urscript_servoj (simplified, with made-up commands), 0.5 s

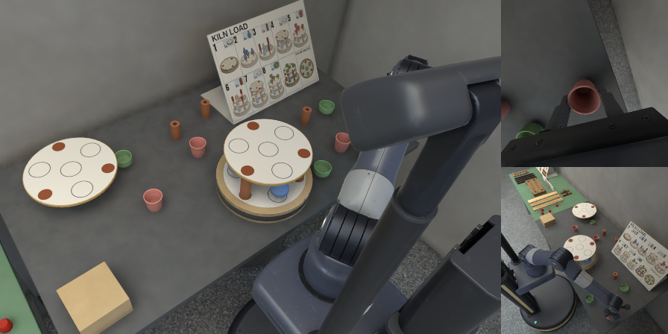R joints 64 63 47 0 69 -56, 332 -552 42, 0 0 -100, -14 -99 0, 50. Torso joints 426. Base. Camera -151 501 974, 48 -44 -75, -61 -79 7
servoj([1.1124, 1.1032, 0.8287, -0.0012, 1.2127, -0.9752])
rq_move(138)
set_torso([0.426])
set_base([0.000, 0.000, 0.0000])

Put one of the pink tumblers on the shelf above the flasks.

servoj([1.0793, 0.9596, 0.9388, 0.0006, 1.2429, -0.9430])
rq_move(150)
set_base([0.000, 0.000, 0.0001])
